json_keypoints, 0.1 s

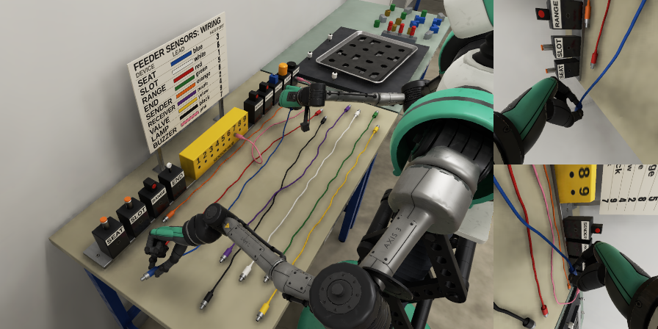R 522 -253 89, 15 -70 -70, 97 23 -2, 3, tips 15 35 124, 15 60 125, 7 45 63, -10 43 56, -22 42 51. L 481 511 88, 12 73 -67, -97 22 7, 3, tips 15 -34 124, 16 -60 125, 7 -45 63, -10 -43 56, -22 -42 51. Base. Camera 55 764 840, 40 -61 -69, -84 -55 -1
{"right": {"points": [504.5, -168.3, 172.8, 511.3, -255.1, 89.5, 533.3, -249.9, 89.0], "thumb": [14.6, 35.2, 124.1], "index": [15.5, 60.4, 125.5], "middle": [6.7, 45.2, 62.8], "ring": [-10.0, 43.2, 56.4], "little": [-21.7, 41.5, 51.2]}, "left": {"points": [466.6, 423.4, 168.7, 469.8, 513.9, 89.2, 492.0, 508.8, 87.6], "thumb": [14.8, -34.4, 124.1], "index": [15.6, -59.7, 125.4], "middle": [6.7, -44.8, 63.3], "ring": [-9.8, -43.3, 55.8], "little": [-21.8, -41.8, 50.8]}, "base": [0.0, 0.0, 0.000]}

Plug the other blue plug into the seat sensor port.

{"right": {"points": [496.9, -124.0, 173.0, 517.6, -209.0, 90.3, 536.1, -201.4, 89.5], "thumb": [15.7, 43.2, 121.9], "index": [16.5, 52.3, 123.1], "middle": [6.6, 45.3, 62.8], "ring": [-10.3, 42.6, 56.3], "little": [-21.3, 41.5, 51.1]}, "left": {"points": [464.8, 421.1, 168.8, 481.1, 512.3, 92.0, 499.6, 504.9, 89.7], "thumb": [15.8, -44.4, 121.0], "index": [17.6, -49.7, 121.8], "middle": [6.7, -44.9, 63.3], "ring": [-9.9, -43.5, 55.7], "little": [-21.4, -41.9, 50.7]}}
